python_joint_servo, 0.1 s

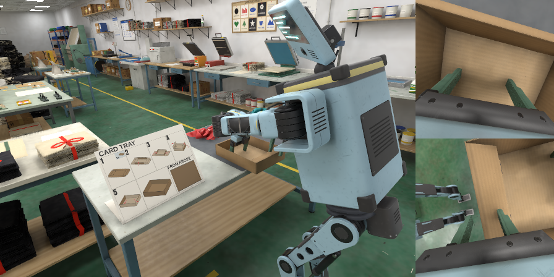R joints 84 43 -88 130 -114 70 -4, 326 -82 870, 1 34 -94, 100 0 1, 55. L joints 95 4 -97 71 68 -73 71, 536 -18 818, 17 0 -98, 0 -100 0, 100. Torso joints 456. Base. Camera -381 927 1474, 72 -57 -40, -64 -77 -5
right.servo_j([1.459, 0.755, -1.529, 2.275, -1.998, 1.227, -0.067])
right.gripper.move(0.055)
left.servo_j([1.650, 0.076, -1.701, 1.231, 1.188, -1.281, 1.241])
left.gripper.move(0.100)
torso.move(0.456)
base.move(0.000, 0.000, 0.000)

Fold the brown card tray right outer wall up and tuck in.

right.servo_j([1.460, 0.755, -1.529, 2.263, -1.990, 1.224, -0.080])
left.servo_j([1.631, 0.070, -1.710, 1.205, 1.176, -1.254, 1.238])
left.gripper.move(0.099)
torso.move(0.455)
